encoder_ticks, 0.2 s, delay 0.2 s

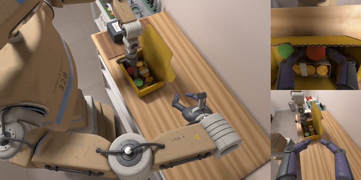R joints 106 23 -105 38 -70 68 122, 526 -167 343, -1 82 -57, 100 0 -2, 25, tips 0 -21 146, 0 21 147. L joints 87 18 -115 90 -59 -4 91, 394 161 24, 3 -8 -100, -35 93 -8, 63, tips 0 40 146, 0 -40 147. Torso joints 585. Base. Camera 274 -405 936, 12 43 -90, 99 -15 6
3250,2311,853,2480,1251,2820,3431,25,0,-21,146,0,21,147,3036,2258,740,3068,1376,2006,3089,63,0,40,146,0,-40,147,585,0,0,2048

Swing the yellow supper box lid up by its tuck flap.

3250,2311,853,2480,1251,2820,3431,25,0,-20,146,0,21,147,3148,2292,814,3170,1270,2075,3157,41,0,31,146,0,-30,147,585,0,0,2048
